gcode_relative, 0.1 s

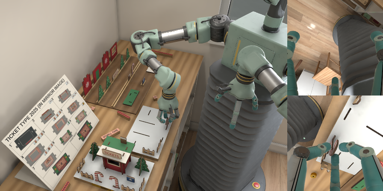R 382 -186 94, -1 0 -100, 47 -88 0, 19, tips 0 -18 147, 15 9 146, -15 9 146. L 310 90 317, 0 0 -100, 0 -100 0, 142, tips 0 82 147, 71 -41 147, -71 -41 147. Base. Camera 1051 421 1053, -48 -56 -67, -76 65 0

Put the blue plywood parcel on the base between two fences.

T1 G91 G1 X-0.8 Y0.1 Z10.2 A0.0 B0.0 C0.0 S19.3
